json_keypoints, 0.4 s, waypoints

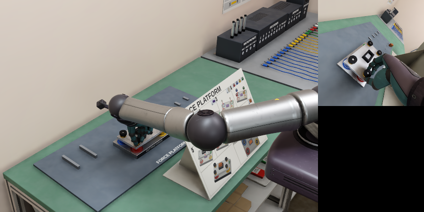R 623 139 70, -1 -1 -100, 14 -99 1, 15, tips 14 29 124, 24 64 125, 6 55 123, -10 43 56, -22 42 51. Base. Camera -165 1018 951, 53 -67 -53, -78 -62 1
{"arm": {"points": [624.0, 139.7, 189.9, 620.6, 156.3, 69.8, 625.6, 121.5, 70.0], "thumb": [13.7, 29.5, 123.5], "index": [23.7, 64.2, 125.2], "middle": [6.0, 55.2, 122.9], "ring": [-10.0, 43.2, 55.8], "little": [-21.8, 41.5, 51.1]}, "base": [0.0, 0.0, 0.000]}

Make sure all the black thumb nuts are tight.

{"arm": {"points": [628.3, 139.4, 189.8, 623.5, 169.9, 69.7, 632.4, 108.0, 69.9], "thumb": [15.3, 14.1, 123.7], "index": [23.8, 78.5, 125.2], "middle": [5.5, 76.7, 123.9], "ring": [-10.0, 41.7, 58.8], "little": [-21.3, 39.5, 53.1]}, "base": [0.1, 0.1, 0.000]}
